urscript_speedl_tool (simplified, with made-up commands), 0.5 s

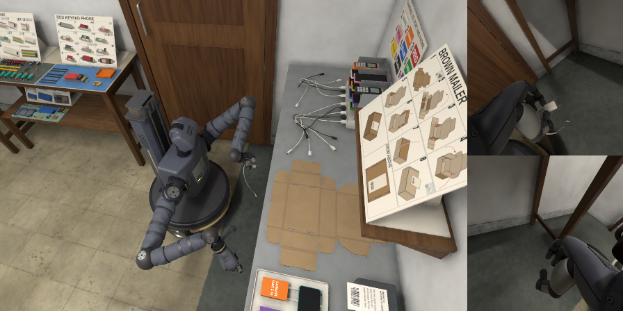R -63 1367 459, 31 94 14, 42 0 -91, 13, tips 17 28 106, 17 67 108, 6 43 74, -10 40 66, -22 39 60. L 21 1362 1030, 17 98 -9, -44 0 -90, 4, tips 18 -33 107, 18 -59 108, 6 -45 62, -10 -43 56, -22 -42 51. Base. Camera 1804, -5 77 63, 100 6 0

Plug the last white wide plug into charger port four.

right: speedl(in_tool([0.000, 0.000, 0.000, 0.00, 0.00, 0.00]), a=5)
right: rq_move(221)
right: set_thumb([0.000, 0.000, 0.000])
right: set_index([0.000, 0.000, 0.000])
right: set_middle([0.000, 0.000, 0.000])
right: set_ring([0.000, 0.000, 0.000])
right: set_little([0.000, 0.000, 0.000])
left: speedl(in_tool([0.042, 0.028, -0.160, -0.13, 0.00, 0.62]), a=5)
left: rq_move(255)
left: set_thumb([0.000, 0.000, 0.000])
left: set_index([0.000, 0.000, 0.000])
left: set_middle([0.000, 0.000, 0.000])
left: set_ring([0.000, 0.000, 0.000])
left: set_little([0.000, 0.000, 0.000])
set_base([0.000, 0.000, 0.000])
